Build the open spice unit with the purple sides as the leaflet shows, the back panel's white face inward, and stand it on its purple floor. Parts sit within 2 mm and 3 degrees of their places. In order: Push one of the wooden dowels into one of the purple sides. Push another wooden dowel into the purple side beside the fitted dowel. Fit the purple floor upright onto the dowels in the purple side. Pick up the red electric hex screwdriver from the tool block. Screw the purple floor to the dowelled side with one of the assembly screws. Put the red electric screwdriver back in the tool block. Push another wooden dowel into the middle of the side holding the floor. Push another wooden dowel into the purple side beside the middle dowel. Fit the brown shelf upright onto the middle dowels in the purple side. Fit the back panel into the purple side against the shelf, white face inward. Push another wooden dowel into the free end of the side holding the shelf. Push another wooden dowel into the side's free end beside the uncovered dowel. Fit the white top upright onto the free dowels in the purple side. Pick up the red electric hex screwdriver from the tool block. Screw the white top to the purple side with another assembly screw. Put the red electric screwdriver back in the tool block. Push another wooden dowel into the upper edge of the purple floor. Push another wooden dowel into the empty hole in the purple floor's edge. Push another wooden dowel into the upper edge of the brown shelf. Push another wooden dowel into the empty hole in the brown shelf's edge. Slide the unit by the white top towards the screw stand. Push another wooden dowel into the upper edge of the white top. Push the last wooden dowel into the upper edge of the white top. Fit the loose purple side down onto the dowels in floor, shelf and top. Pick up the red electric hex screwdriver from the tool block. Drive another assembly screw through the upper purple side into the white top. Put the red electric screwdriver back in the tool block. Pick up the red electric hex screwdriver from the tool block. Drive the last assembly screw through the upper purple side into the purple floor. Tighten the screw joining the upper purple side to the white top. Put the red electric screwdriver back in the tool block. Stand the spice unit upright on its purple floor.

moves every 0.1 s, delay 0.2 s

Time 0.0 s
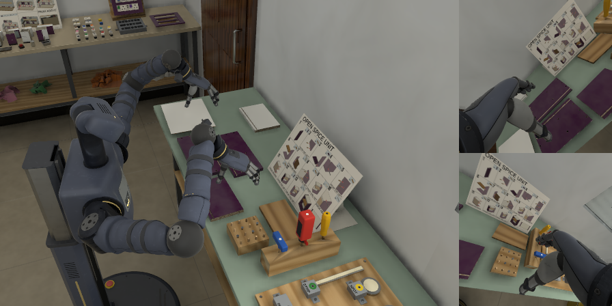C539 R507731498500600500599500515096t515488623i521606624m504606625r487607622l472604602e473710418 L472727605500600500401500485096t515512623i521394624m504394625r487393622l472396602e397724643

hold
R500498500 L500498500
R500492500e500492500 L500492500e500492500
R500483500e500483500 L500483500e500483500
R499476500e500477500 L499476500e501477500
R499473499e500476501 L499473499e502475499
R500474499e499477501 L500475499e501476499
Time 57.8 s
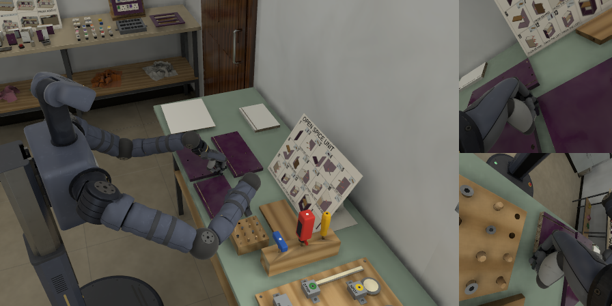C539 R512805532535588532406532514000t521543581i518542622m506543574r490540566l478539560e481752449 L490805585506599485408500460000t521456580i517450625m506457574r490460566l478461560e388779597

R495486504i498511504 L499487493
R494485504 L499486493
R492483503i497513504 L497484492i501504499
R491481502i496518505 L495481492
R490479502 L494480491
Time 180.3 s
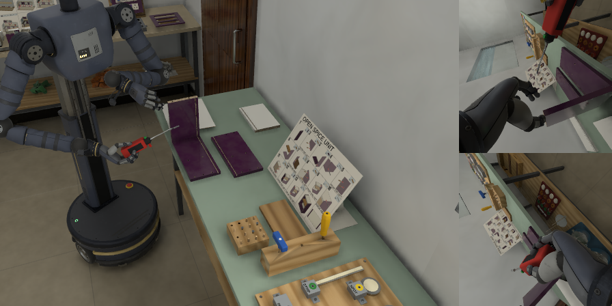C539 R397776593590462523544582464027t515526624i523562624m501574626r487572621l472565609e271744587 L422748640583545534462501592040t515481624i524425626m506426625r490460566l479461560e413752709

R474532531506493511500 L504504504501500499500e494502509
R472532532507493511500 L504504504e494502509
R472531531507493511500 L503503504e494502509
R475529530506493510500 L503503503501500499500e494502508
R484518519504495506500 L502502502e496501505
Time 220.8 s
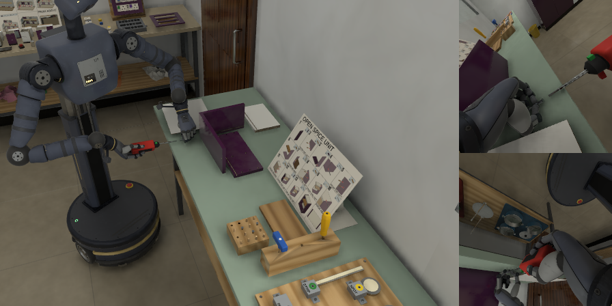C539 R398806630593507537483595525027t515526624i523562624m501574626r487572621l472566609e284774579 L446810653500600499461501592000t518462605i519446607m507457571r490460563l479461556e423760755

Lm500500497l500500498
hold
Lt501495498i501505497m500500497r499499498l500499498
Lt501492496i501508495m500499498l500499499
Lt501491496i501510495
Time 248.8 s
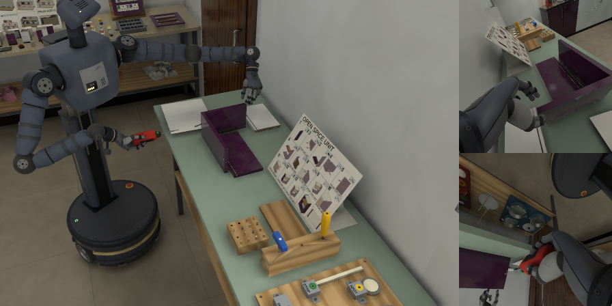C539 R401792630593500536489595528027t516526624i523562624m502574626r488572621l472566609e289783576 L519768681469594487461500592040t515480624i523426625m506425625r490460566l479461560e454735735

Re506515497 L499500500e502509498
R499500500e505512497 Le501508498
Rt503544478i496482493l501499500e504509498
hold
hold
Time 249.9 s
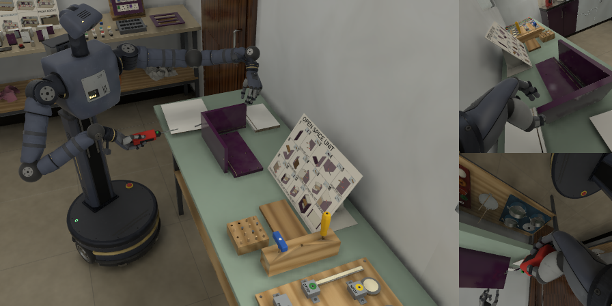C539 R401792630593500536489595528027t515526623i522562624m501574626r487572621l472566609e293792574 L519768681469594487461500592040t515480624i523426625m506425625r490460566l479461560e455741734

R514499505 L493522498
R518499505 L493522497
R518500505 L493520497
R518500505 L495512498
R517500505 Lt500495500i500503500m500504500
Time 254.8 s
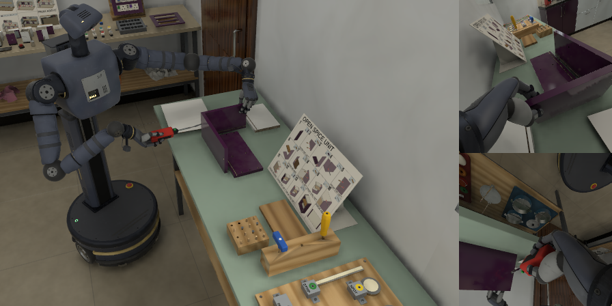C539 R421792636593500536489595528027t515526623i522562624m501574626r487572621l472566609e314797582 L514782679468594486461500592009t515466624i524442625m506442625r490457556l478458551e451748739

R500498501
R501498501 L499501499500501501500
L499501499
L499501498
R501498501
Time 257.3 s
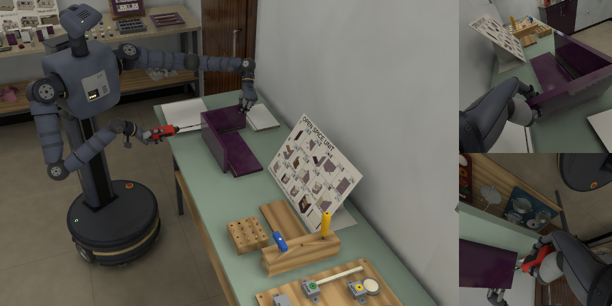C539 R422790637594502535488596527027t510526623i522561623m503576626r488575621l471567610e318798583 L514782678468594486461500592009t514466624i524442625m506442625r490457556l478458551e451749739

hold
Rt514545478r501488497
hold
L497502499500500501500
hold
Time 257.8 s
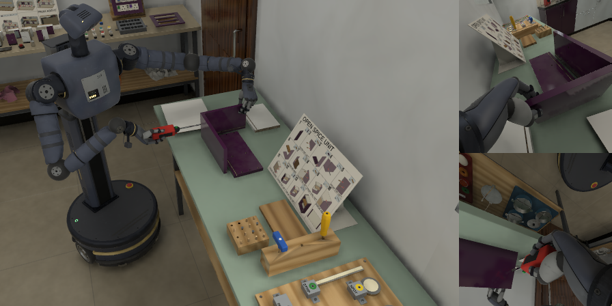C539 R423790637594501534489596527027t510526623i522561623m503576626r488575621l471566609e318798583 L514782678468594486461500592009t515466624i524442625m506442625r490457556l478458551e451749739

Rt515545477m503473489
hold
hold
R503499500502499500500
R504498498502497500500t515545477r501489497l499500500 L498502498
R505498496501496500500
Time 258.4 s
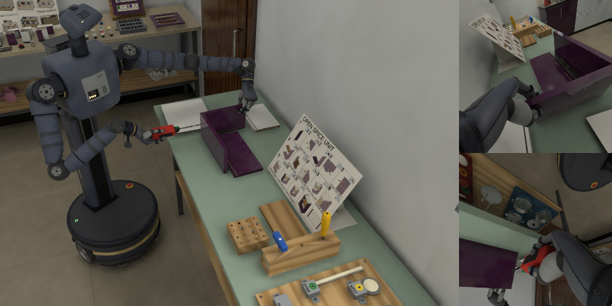C539 R423790637594502534489596527027t511526623i522561623m504576626r488575621l471566609e318798583 L514782678467593486461500592009t515466624i524442625m506442624r490457556l478458551e451749739

R505498496501496500500t516545477m501474490l502500500
R504498498502497500500
R504498501 L498502498
Rt515545476m503474489r501490498l499499500 L498502498500501501500
R504499503
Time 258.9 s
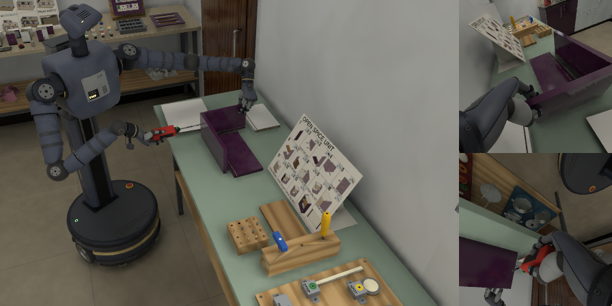C539 R424790635592502539487596526027t512526623i522561624m503575626r487575620l471566609e319795580 L514782678467593486461500592009t515466624i524442625m506442624r490457556l478458551e451749739

hold
R504498503t515545476m502474490l502502500
R505498503 L496502497
R505498503 Lt509453471m498524485
R506497504t516545476l499498500
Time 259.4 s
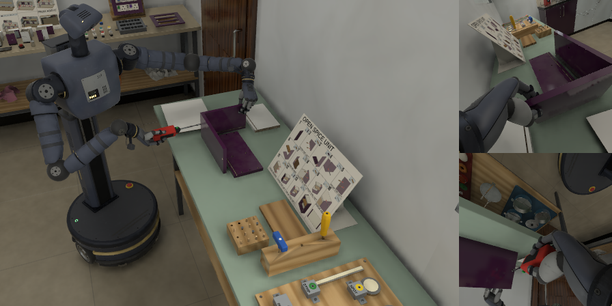C539 R424790636592502540487596526027t513526623i523561624m504576625r487574620l470565609e319795580 L514782678467593486461500592009t514466624i524442625m506442625r490457556l478458551e451749738

hold
R507497504t508545476i497481492m501479494r500495500l502498500
Rr500495500l502502500 L495502496
R508497504 Lt508452470i495524488m497523487
R508497505503500499500t511544477i498481492r501493499l501500500 L494502496
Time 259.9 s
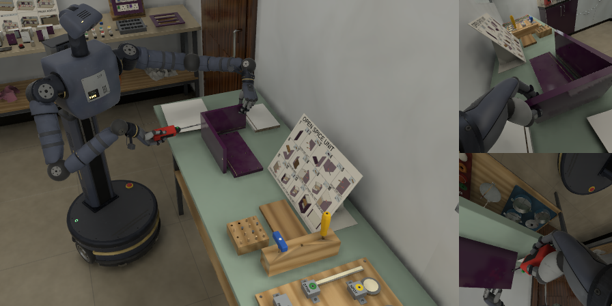C539 R424790636592502540486596526027t514527623i523562624m503576625r487574620l471565609e320795580 L514782678467593486461500592009t514466624i524443625m507442624r490457556l478458551e451749738

R508497505
R508497504r501493499l502497500 L493503495
R509497504
R509497504 L492503495500502502500
R510497504t516543478i499486494r500493499l502496499
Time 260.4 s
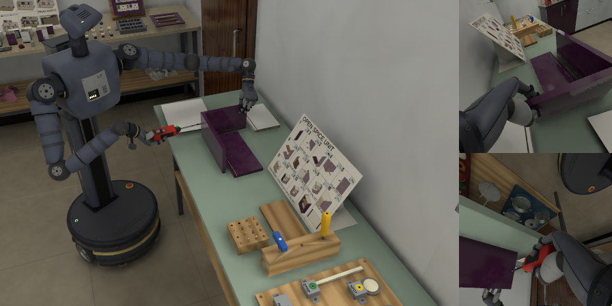C539 R425790636591502541486596526025t504528622i521558622m503578626r488581621l471567609e320795580 L514782678467593486460500592009t514466624i524443625m507442625r490457556l478458551e451749738

R510496505
R510496505 L492503495
R511496505t517542479i498492496r499493500l502498500 L492503494
hold
hold
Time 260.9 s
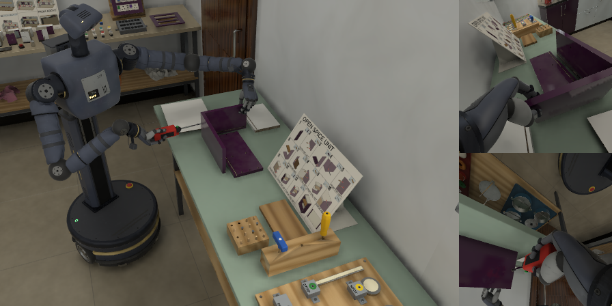C539 R426790637591502541486596526021t502529621i522551620m504580626r489583621l471566609e321795580 L514782678467593487460499592009t513466624i524443625m507442625r490457556l478458551e452748738

hold
R508497503
hold
hold
hold
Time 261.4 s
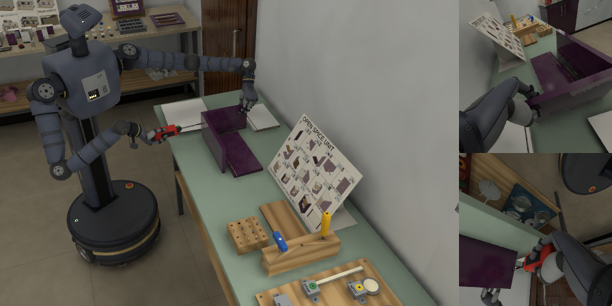C539 R426790637591502542486596525020t500530621i521550619m504580626r488584621l470568609e322795580 L515782678467593487460499592009t513466624i524443625m507442625r490457556l478458551e452748738

Ri499495498r499493500
hold
hold
hold
hold
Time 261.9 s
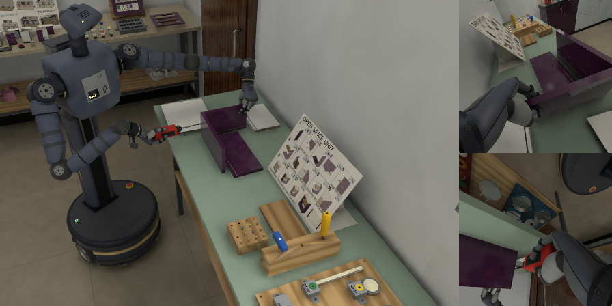C539 R427790637591502542486596525020t499530620i521550619m504580626r489585621l470568609e322795580 L514782678467593487461499592009t513466624i524443625m507442625r490457556l478458551e452749738

hold
hold
hold
hold
hold
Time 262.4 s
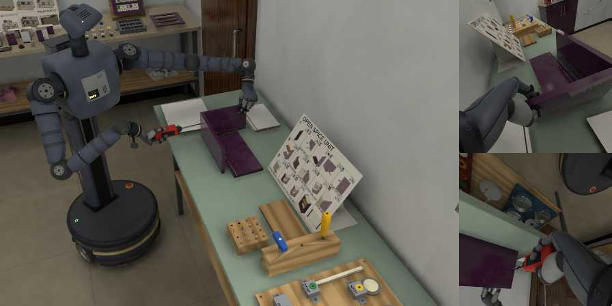C539 R427789637591502542487596525019t498530620i521549619m504580626r489586621l469569610e322795580 L514782678466593487461499592009t513466624i525443625m507442625r490457556l478458551e452749738

hold
hold
hold
hold
hold
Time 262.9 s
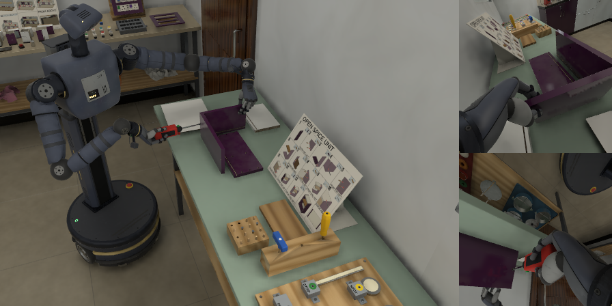C539 R427789637591502541487596525019t497530620i520548618m505580626r489586621l469569610e323795581 L514782677466593487461499592009t514466624i525443625m507442625r490457556l478458551e452749738

hold
Ri500499499r498492500
hold
hold
R504498501505502500500
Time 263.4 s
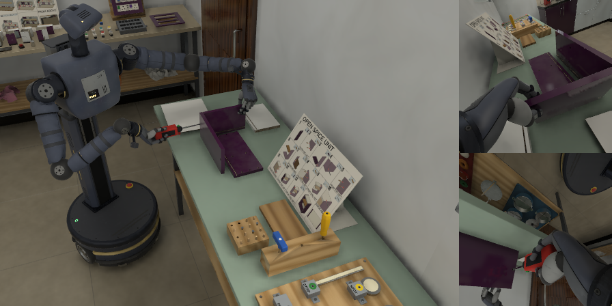C539 R427789637591502541487596524018t496530620i520547618m505580626r489586621l469570610e323795581 L513782677466593486461499592009t514466624i525443625m507442625r490457556l478458551e452749738

hold
Rt525541480i499500501r498492500
hold
Ri499496499m500473493r499492500
hold
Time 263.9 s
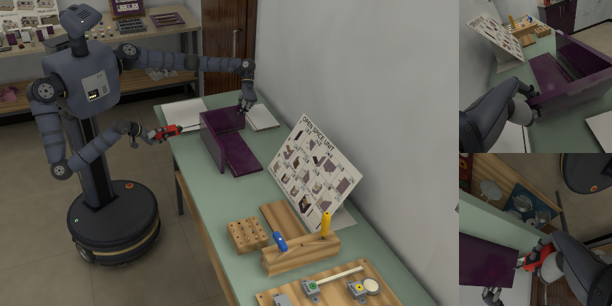C539 R427789637591501541487596525019t500530621i521549618m504581626r488586621l470568609e323795581 L513782677466593486461499592009t514466624i525443625m507442625r490457556l478458551e452749738

R505499501
R506498502 L496503498
hold
R506498502t520541480 L496503497
hold
R507498502 L495504496
hold
R507497503 L494504496500502502500
hold
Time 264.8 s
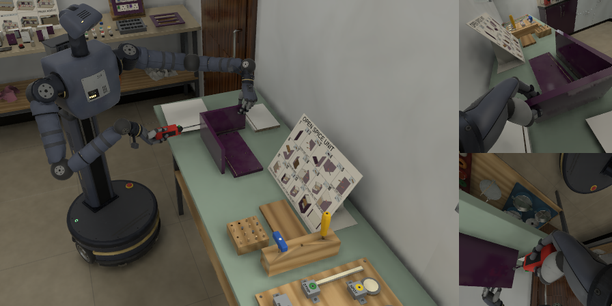C539 R428789637591502541487596526019t499530621i520549619m504581626r488586622l469568609e323795581 L513782677466593486461499592009t514466624i525443625m507442625r490457556l478458551e452749738

R508497503504502500500
hold
R509497503 L493504495
hold
R509497503 L493504495499502502500
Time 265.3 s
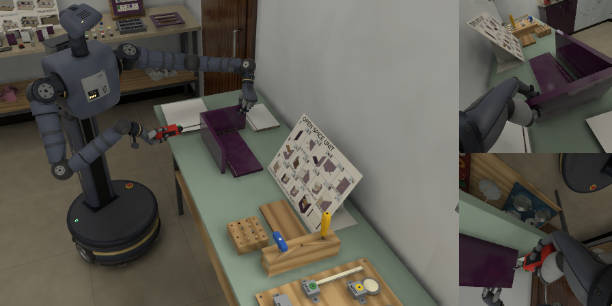C539 R428789638591502541486595526019t499530621i520549619m504581626r488586622l469568609e323795581 L513782677466593487461499592009t513466624i525443625m507442625r490457556l478458551e452749738

R510497503 L492505494
hold
Rt522540480m500474493r499493500
R510496504 L492505494500502502500
hold
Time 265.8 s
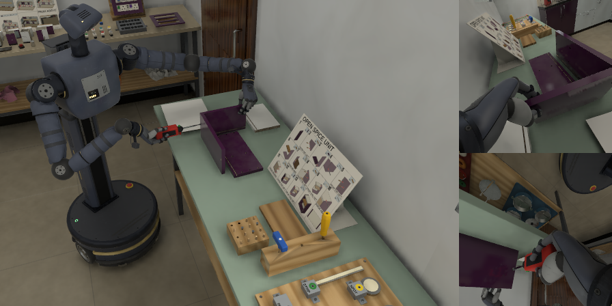C539 R428789638591502541486596526017t495531620i520546618m505580626r489587621l469570610e324795581 L514782677466593486461499592009t513466624i525443625m507442625r490457556l478458551e452749737

R510497503505503499500
R509497503t525540482r498493500l504495499
hold
hold
Rl504495500
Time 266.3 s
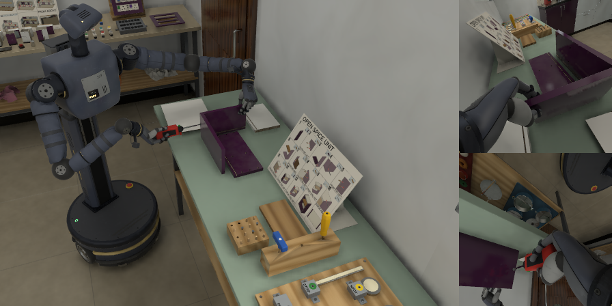C539 R428789638591502541487596525016t492531619i520544617m506580625r491589621l469572610e324795581 L513782677465593486461499592009t513466624i525443625m507442625r490457556l478458551e452749737

hold
Rl504496500
hold
hold
Rm498475494l504497499
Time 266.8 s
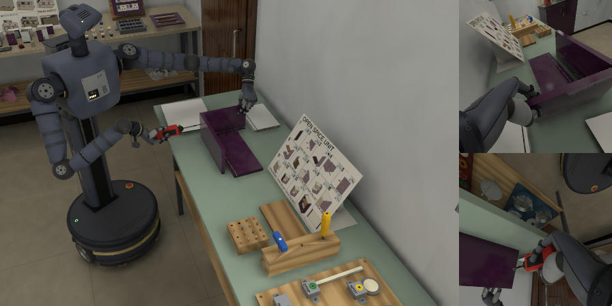C539 R429789638591502541487596525015t491531618i520543617m506580625r491589621l469573610e324795581 L513782677465593486461499592009t513466624i525443625m507442625r490457556l478458551e452749737

hold
hold
hold
hold
hold
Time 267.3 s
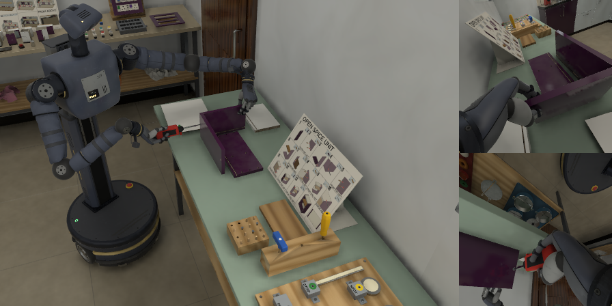C539 R429789638591502540487596525015t491531618i520543617m506580625r492589621l469574609e324795582 L513782677465593486461499592009t513466624i525443625m507442625r490457556l478458551e452749737

hold
hold
hold
R505497502505501500500 L494504496
R503498502504501500500 L496503497
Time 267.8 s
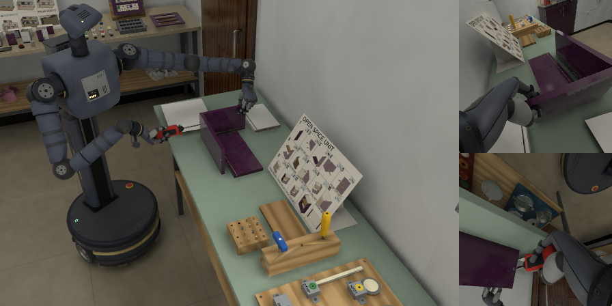C539 R429789638591502540487596524014t489531618i520542616m506579625r492590621l469575609e325795582 L513782677465593486461499592009t513466624i525443625m507442625r490457556l478458551e452749737

R501499502504501500500 L497503498500501501500
R500499501504501500500 L498502499500500500500
R498500500504500500500 L499501500
R496501500503500500500 L500501500
R493501499 L501501500
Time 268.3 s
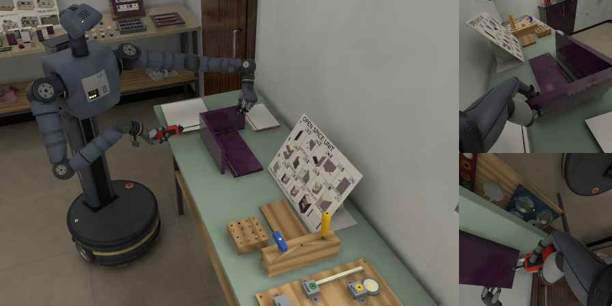C539 R428789638591502541488597522015t490531618i520542616m506580625r492589621l469575609e325795581 L513782677465593486461499592009t515466624i525443625m508442625r490457556l478458551e452749737

R488501497
R480501494
R472501490
R466502488 L505500504
R470500488t516541478i500493497m500463490l503498500
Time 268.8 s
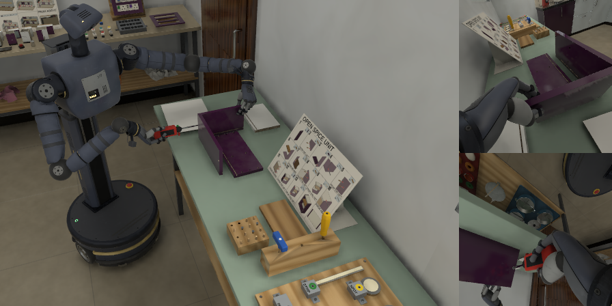C539 R425789637592501540489597522016t494531619i520544617m506581626r491590621l469574609e321795580 L512782676464592486463499593009t518466624i526442625m508442625r490457556l478458551e452749737

R484500494t510539479i500489495m501461489l503499500
Lt507452469m497524485
Rt506538478i498492495m501460487r501492500
hold
Rt507538479i500496498r502492499l504498500
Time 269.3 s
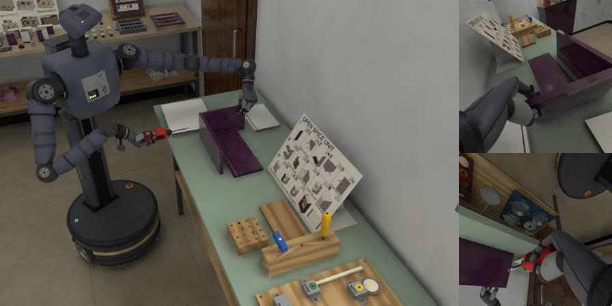C539 R414789632591502541487596525015t505535621i519544618m503585628r488588622l469570609e309794576 L513782676465593486461499592009t516466624i525442625m507442625r490457556l478458551e452749737

Rt505538479i500505504
Ri500507505l502498500
Ri499503502r501492500
R500500500i499498498e499496498 Le500496502
Re497493499 Le499494502
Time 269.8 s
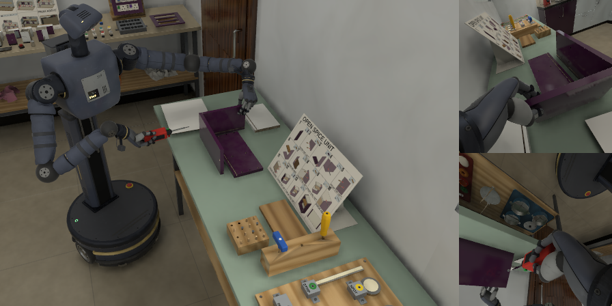C539 R414789632591502541487596525014t504535621i520543618m505585628r489589621l471570609e309794576 L513782677465593486461499592009t516466624i525442625m506442625r490457556l478458551e452749737

Re495491501 Le499494501
Re494490503 Le499493500
Rt508537480r502492500l505497499e493489503 L500501500e499492499
Re493487503 Le498491499
Ri501500500e493485503 Le498489499
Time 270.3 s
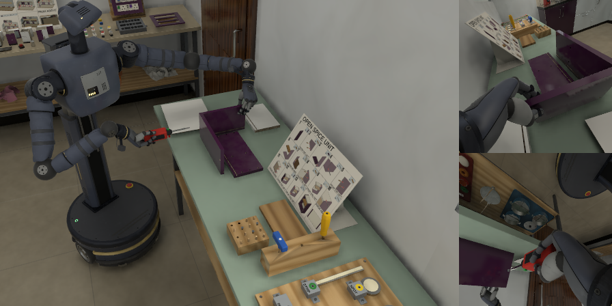C539 R414789632591501541487596525013t501535620i519542616m505585628r490590622l469571609e308791576 L513782677465593486461499592009t516466624i525442625m506442625r490457556l478458551e452746737

R500501500e492484504 Le498488498
Ri500501501r501492500l504497500e492483504 Le498488498
Ri500503502r501493500e493483504 Le498488497
Ri500499499l504498500e494483504 Le498488497
R500499500e495483504 Le499487496
